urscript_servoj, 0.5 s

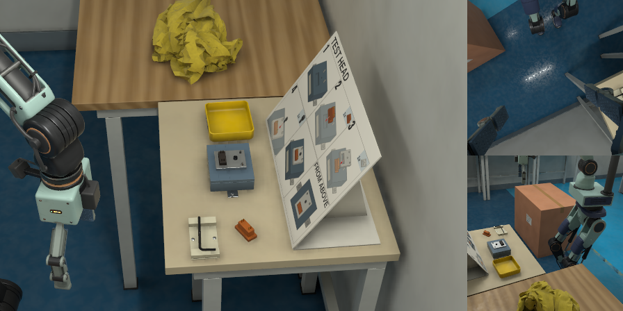R joints 2 19 -18 110 7 52 -24, 452 -131 1049, 0 0 -100, 0 100 0, 138. Torso joints 411. Base. Camera 798 -939 2082, -8 72 -69, 99 13 3
servoj([0.0397, 0.3314, -0.3095, 1.9150, 0.1267, 0.9127, -0.4109])
rq_move(0)
set_torso([0.411])
set_base([0.000, 0.000, 0.0000])

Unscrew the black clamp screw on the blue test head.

servoj([0.0387, 0.3313, -0.3096, 1.9151, 0.1255, 0.9129, -0.4092])
set_base([0.045, 0.060, 0.0000])
